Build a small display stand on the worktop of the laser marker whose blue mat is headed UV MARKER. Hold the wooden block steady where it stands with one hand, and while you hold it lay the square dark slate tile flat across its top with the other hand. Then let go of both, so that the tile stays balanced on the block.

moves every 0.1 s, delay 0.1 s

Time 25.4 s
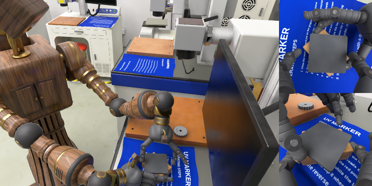C536 R515677371581534548554487417100t500440645i523591638m500558647r477591638e395649388 L519668375493589454400496506106t500562645i523398629m500439647r477399631e475667452

Rt500496500m500503500 L500488501499500500500
Rt500492500i500503498m500508500r500503498 L500485502
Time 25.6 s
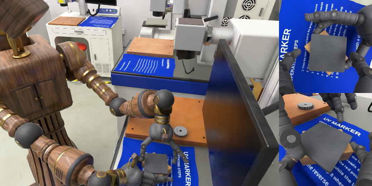C536 R515677371581534548554487417103t500438645i523591638m500559647r477591638e395649388 L519666375493589454400496506107t500563645i523398629m500438647r477399631e476665452

Rt500488501i500507495m500515500r500507495 L503482503498500501500
Ri500508494m500512500r500508494 L505480504497500501500
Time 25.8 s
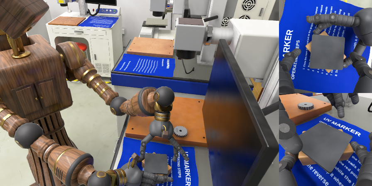C536 R515677371581534548554487417112t500434645i523593637m500564647r477593637e395649388 L519663375493588453400496507108t500563645i523398629m500438647r477399631e476664452

R497500498i500508494r500508494 L508480507496500500500
R494499496t500497500 L510480509495500500500
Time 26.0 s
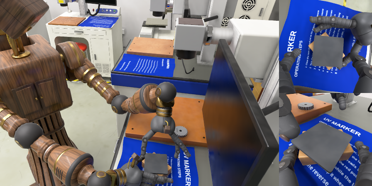C536 R515677371581534548554487417126t500427645i523598633m500573647r477598633e395649388 L521658376492587451400495507108t500564645i523398629m500438647r477399631e478662452

R489498491 L510481509495500501500
R484498487i500501499r500501499 L509484508496500501500
